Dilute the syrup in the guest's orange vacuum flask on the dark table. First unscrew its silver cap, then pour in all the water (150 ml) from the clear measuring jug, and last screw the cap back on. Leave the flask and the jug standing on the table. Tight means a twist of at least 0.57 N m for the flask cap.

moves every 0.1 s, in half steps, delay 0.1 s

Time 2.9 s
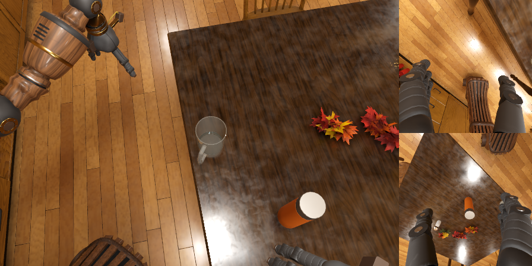C567 R540625238500600500417500556126t500425645i523574647m500574647r477574647e507555160 L426687395500600500583500444126t500576645i523426647m500426647r477426647e379646325

hold
R500494500 L500494500
R500480500e500482500 L500480500e500482500
R498464499e500466500 L498464499e500466500
R498452499e498456499 L498452499e500456500
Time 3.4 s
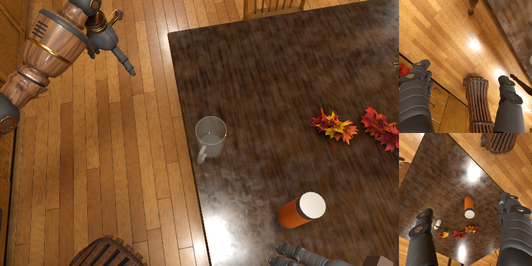C567 R540620238500600500417500556126t500425645i523574647m500574647r477574647e507551160 L426683395500600500583500444126t500576645i523426647m500426647r477426647e379642325

R498448499e497452500 L498450499e502456501
R498454499e499456502 L500452500e502458501
R500462500e500462500 L500462500e500462500
R500464500e500464500 L500464500e500462500
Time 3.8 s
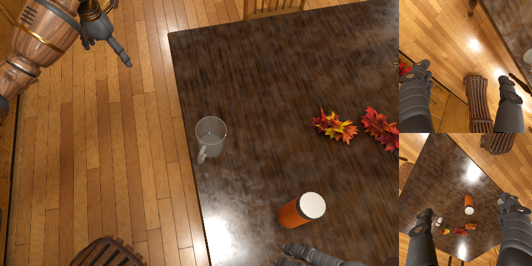C567 R540610238500600500417500556126t500425645i523574647m500574647r477574647e506541160 L426673395500600500583500444126t500576645i523426647m500426647r477426647e379633325

R500468500e503466500 L500468500e498462499
R498482499e504478498 L500480500e498472499
hold
hold
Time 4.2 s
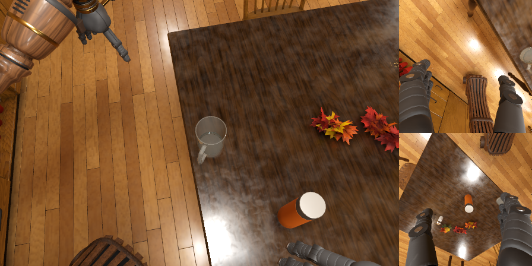C567 R540606238500600500417500556126t500425645i523574647m500574647r477574647e507536160 L426669395500600500583500444126t500576645i523426647m500426647r477426647e379627325

hold
L500498500
hold
hold
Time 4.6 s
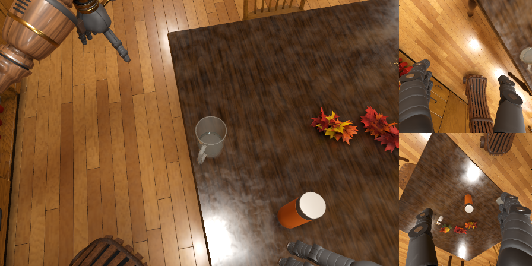C567 R540606238500600500417500556126t500425645i523574647m500574647r477574647e507536160 L426669395500600500583500444126t500576645i523426647m500426647r477426647e379627325

R497502503503500503500
R494506510507500504500
R491510516510502506500
R487512524513502509500
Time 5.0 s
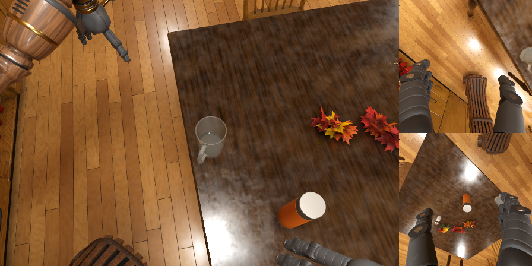C567 R539607240497600505418495557126t500425645i523574647m500574647r477574647e508538159 L426669395500600500583500444126t500576645i523426647m500426647r477426647e379627325

R482516530518502513500
R478516534521504516500
R476516540527506518500
R473516546530506521500
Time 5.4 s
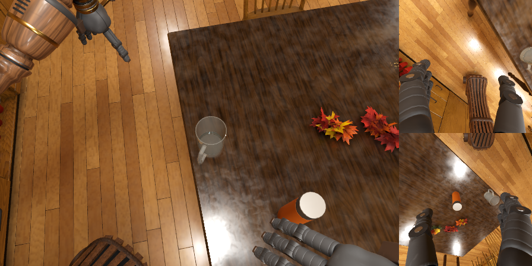C567 R534611249486597520421477557126t500425645i523574647m500574647r477574647e510545158 L426669395500600500583500444126t500576645i523426647m500426647r477426647e379627325

R472514550531506522500
R473510556534510525500
R471504560537512527500
R472498563539514529500
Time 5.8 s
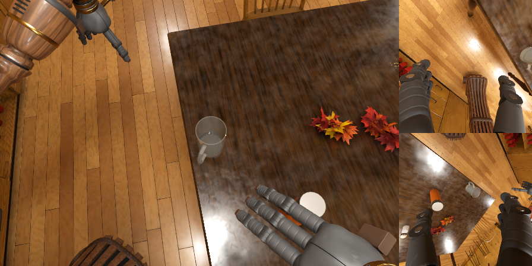C567 R527613261471584545432448553126t500425645i523574647m500574647r477574647e512557156 L426669395500600500583500444126t500576645i523426647m500426647r477426647e379627325

R476492564540516533500
R480486562542518534500
R486480562542522537500
R493476560542524540500
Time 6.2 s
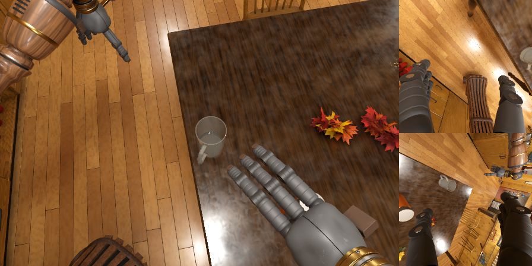C567 R522610276460557572457419540126t500425645i523574647m500574647r477574647e513572154 L426669395500600500583500444126t500576645i523426647m500426647r477426647e379627325

R502472555541526541500
R509472550540528543500
R517474544538530544500
R525476538536532547500
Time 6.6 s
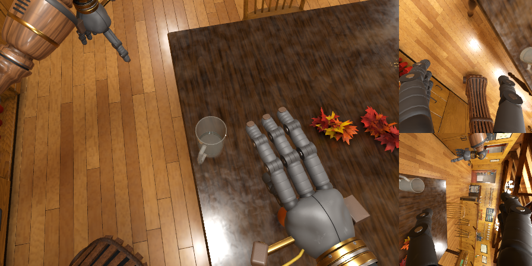C567 R524603287465519592494402518126t500425645i523574647m500574647r477574647e512592154 L426669395500600500583500444126t500576645i523426647m500426647r477426647e379627325

R535482530532534549500
R540492524529534549500
R544500520527532551500
R545510515525530554500
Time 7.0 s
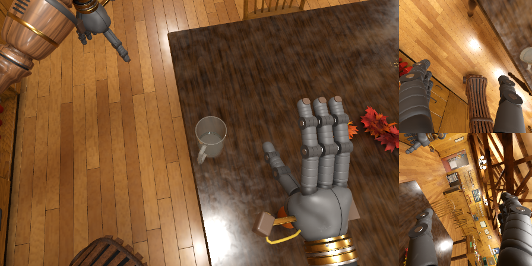C567 R533600293488489599534406493126t500425645i523574647m500574647r477574647e507611157 L426668395500600500583500444126t500576645i523426647m500426647r477426647e379627325

R546520511521530555500
R543532508516530554500
R539542507515526553500
R533550508512524553500
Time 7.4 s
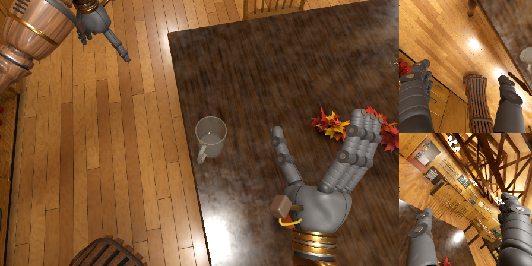C567 R543607295517477596565430472126t500425645i523574647m500574647r477574647e498628162 L426669395500600500583500444126t500576645i523426647m500426647r477426647e379627325

R525558508509522553500
R516562509506518551500
R511566509505514549500
R502566510503512548500
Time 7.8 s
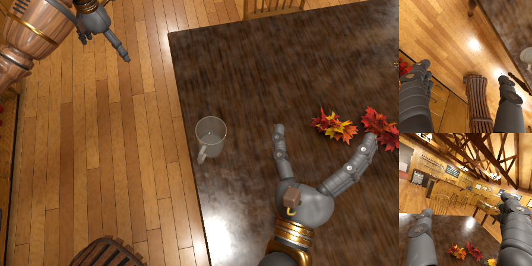C567 R548621297538483591582462458126t500425645i523574647m500574647r477574647e489641168 L426669395500600500583500444126t500576645i523426647m500426647r477426647e379627325

R495564512503510545500
R488562514501508541500
R485558514501506538500
R481552513501504535500
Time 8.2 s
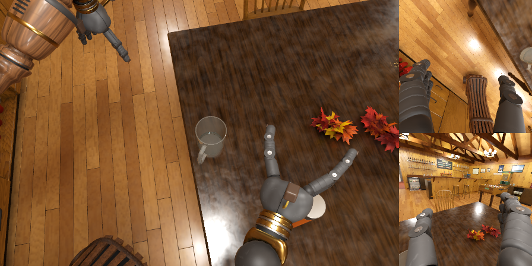C567 R547635300548496588587490452126t500425645i523574647m500574647r477574647e480649174 L426669395500600500583500444126t500576645i523426647m500426647r477426647e379627325

R478546513499502531500
R479540511498502527500
R481532510499500523500
R481526510500500518500
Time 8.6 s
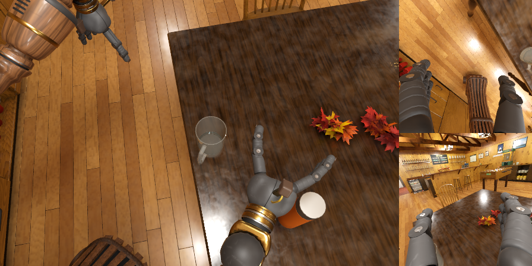C567 R542645303548507587587509451126t500425645i523574647m500574647r477574647e474654177 L426669395500600500583500444126t500576645i523426647m500426647r477426647e379627325

R485520508500500516500
R490512505499500510500
R495506503500500506500
R497502500
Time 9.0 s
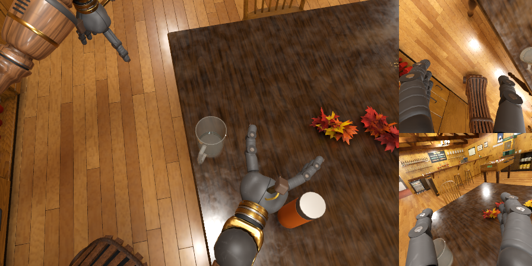C567 R540648304548511587586516451126t500425645i523574647m500574647r477574647e471655179 L426669395500600500583500444126t500576645i523426647m500426647r477426647e379627325

hold
hold
hold
hold
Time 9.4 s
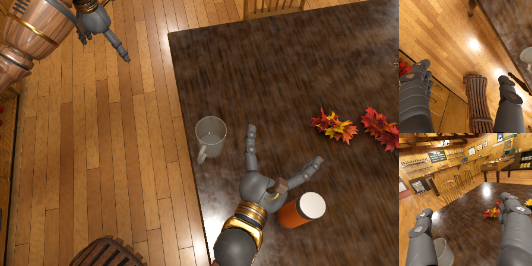C567 R540648304548511587586516451126t500425645i523574647m500574647r477574647e471655179 L426669395500600500583500444126t500576645i523426647m500426647r477426647e379627325

R511506496488502508500t500504500i500496500m500496500r500496500 L518502495502510486500t500496500i500504500m500504500r500504500
R525512493477504517500t500512500i500488500m500488500r500488500 L537506488504524471500t500488500i500512500m500512500r500512500
R537516488466508526500i500489500m500489500r500489500 L553508482509534460500t500488500i500512500m500512500r500512500
R546518481457512531500t500510499i500491499m500491499r500491499 L564508479512540450500t500490500i500511500m500511500r500511500
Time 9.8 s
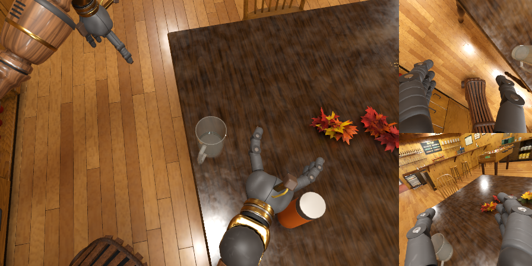C567 R545651303548530582582518445111t500434646i523563647m500563647r477563647e477653181 L434670393519598502571488431112t500566645i523437647m500437647r477437647e376632322

R545520476453514533500t500504501i500499500m500499500r500499500 L566510473515540444500t500493500i500509500m500509500r500509500
R543520472453516533500t500497500i500498500m500498500r500498500 L567508469516540442500t500494500i500504500m500504500r500504500
R542520467451516534500t500500499 L566504464519538442500t500494500i500504500m500504500r500504500
R540520466453516536500t500502499 L567502460520536441500t500498501i500504500m500504500r500504500
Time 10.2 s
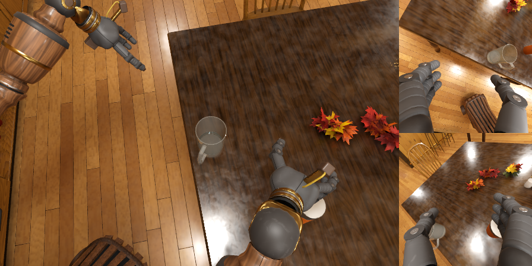C567 R555657296544567559570515431107t500436646i523560647m500560647r477560647e489647192 L450671386558581502539475411097t500558646i523444647m500444647r477444647e369642315

R536522465454518537500t500506500i500497500m500497500r500497500 L566502454521534439500t500502499i500502500m500502500r500502500
R533524465456518541500t500517502i500491501m500491501r500491501 L565500450521530436500t500498499
R530524465457516543500t500504500i500498500m500498500r500498500 L560500446523524435500t500489500i500506500m500506500r500506500
R525526466460516540500t500497499i500503499m500503499r500503499 L559500442523518435500t500497500i500499500m500499500r500499500
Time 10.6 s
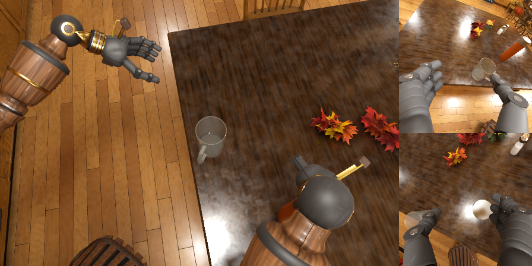C567 R562663288525593528557509418090t500446646i523554647m500554647r477554647e497639210 L465670375588547496506481402091t500556645i523447647m500447647r477447647e365650306

R516526466464516535500i500505499m500505499r500505499 L557498441521510439500i500499500m500499500r500499500
R511524470471514530500 L552496444521504446500
R507520474479510524500i500501500m500501500 L541496453516502458500
R503516479484508518500 L527496466511500470500
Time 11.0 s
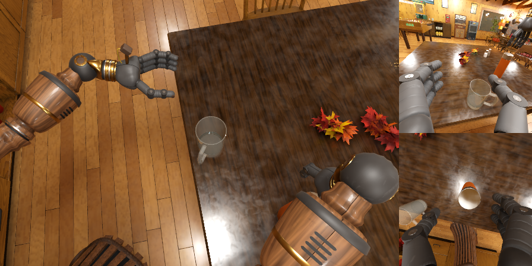C567 R565668281504600504547502412101t500440645i523559646m500559646r477559646e501631222 L477669364599510496496497400091t500555646i523447647m500447647r477447647e368653298

R501508487491504508500 L514496481507498483500
hold
hold
R499498502500500500500
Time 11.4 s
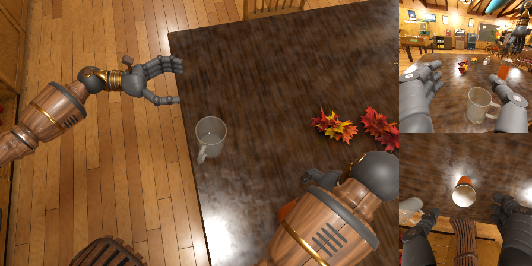C567 R565669279500600500546500411102t500440645i523559646m500559646r477559646e502629224 L478668361600503497497500400091t500555646i523447647m500447647r477447647e369653296

R500500500
hold
hold
L500498500
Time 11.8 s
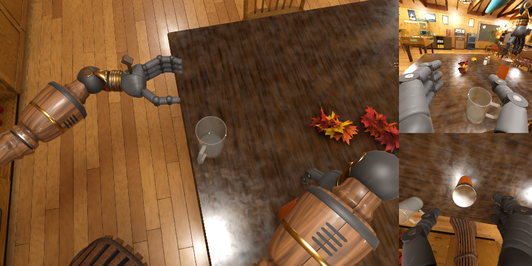C567 R565670279500600500546500411102t500439645i523559646m500559646r477559646e502629224 L479669361600503497497500400091t500555646i523447647m500447647r477447647e369653296

hold
hold
hold
L500498497500502500500
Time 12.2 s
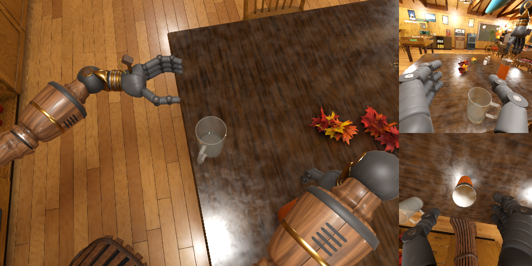C567 R565670279500600500546500411102t500439645i523559646m500559646r477559646e502629224 L479668362600503497497500400091t500555646i523447647m500447647r477447647e369653296

hold
hold
hold
R500522503t500506500i500494500m500494500r500494500
